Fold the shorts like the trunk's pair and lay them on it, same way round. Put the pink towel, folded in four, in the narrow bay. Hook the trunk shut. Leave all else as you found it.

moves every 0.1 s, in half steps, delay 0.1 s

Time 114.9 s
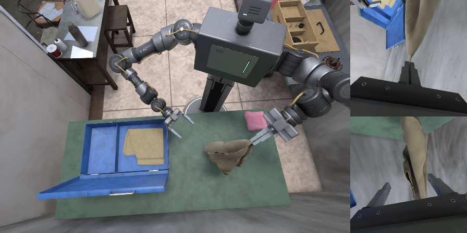C571 R511746313573522436566500575099e421705400 L565659279429554454554500416002e670637294

hold
hold
hold
hold
hold
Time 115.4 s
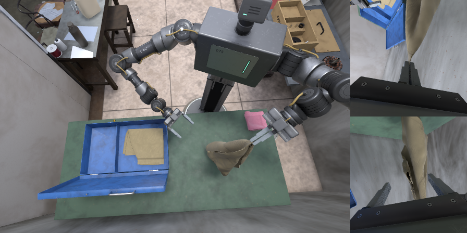C571 R511746313573522436566500575099e421705400 L565659279429554454554500416002e670637294

hold
hold
hold
hold
hold
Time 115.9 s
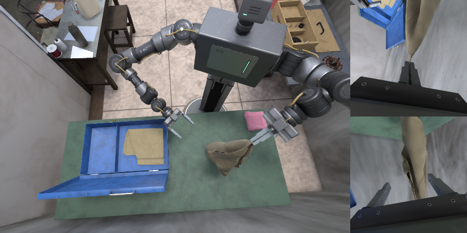C571 R511746313573522436566500575099e421705400 L565659279429554454554500416002e670637294

hold
hold
hold
hold
hold
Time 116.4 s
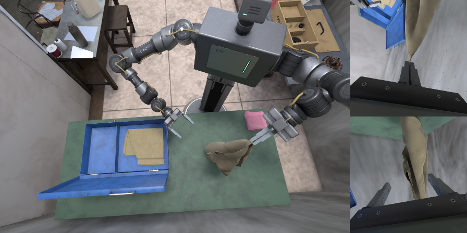C571 R511746313573522436566500575099e421705400 L565659279429554454554500416002e670637294

hold
hold
hold
hold
hold
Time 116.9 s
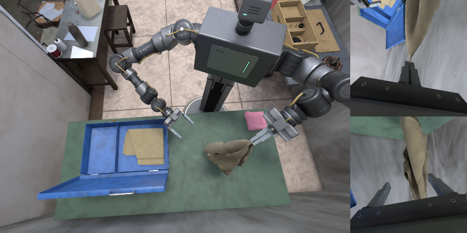C571 R511746313573522436566500575099e421705400 L565659279429554454554500416002e670637294

hold
hold
hold
hold
hold
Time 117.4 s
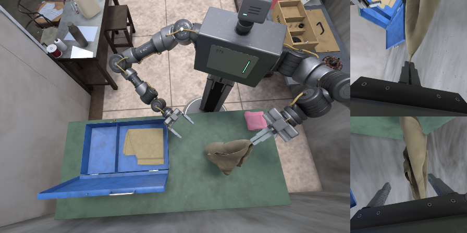C571 R511746313573522436566500575099e421705400 L565659279429554454554500416002e670637294

hold
hold
hold
hold
hold
